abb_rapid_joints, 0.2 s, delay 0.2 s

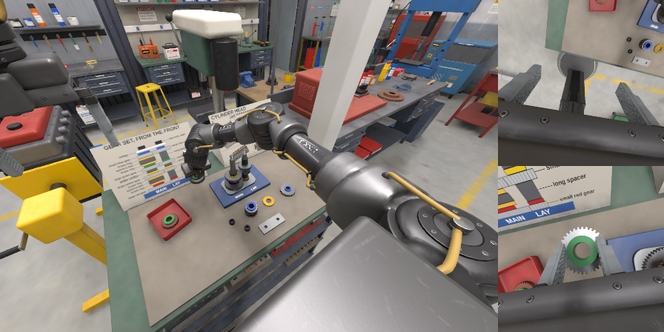R joints 86 17 -109 66 -50 -19 -40, 730 -181 137, 50 -1 -87, -2 -100 0, 43. L joints 160 -2 -138 96 -29 65 -166, 455 56 555, 0 0 -100, 0 -100 0, 110. Torso joints 924. Base. Head -35 43. Camera 119 -47 725, 60 -42 -68, -57 -82 0
T_ROB_R: MoveAbsJ [85.7,16.5,-109.5,66.0,-50.5,-19.1,-40.2], vmax, fine, tool0;
T_ROB_R: g_MoveTo 42.6;
T_ROB_L: MoveAbsJ [160.0,-1.7,-138.4,96.3,-28.8,64.6,-166.2], vmax, fine, tool0;
T_ROB_L: g_MoveTo 110.0;
Set_torso [923.6];
Set_base [0.0,0.0,0.0];
Set_head [-35.0,42.9];

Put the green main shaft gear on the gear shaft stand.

T_ROB_R: MoveAbsJ [97.9,27.1,-106.0,82.8,-62.1,-16.5,-34.4], vmax, fine, tool0;
T_ROB_R: g_MoveTo 32.8;
T_ROB_L: MoveAbsJ [160.2,-1.6,-138.3,96.4,-28.9,64.7,-166.2], vmax, fine, tool0;
Set_torso [922.3];
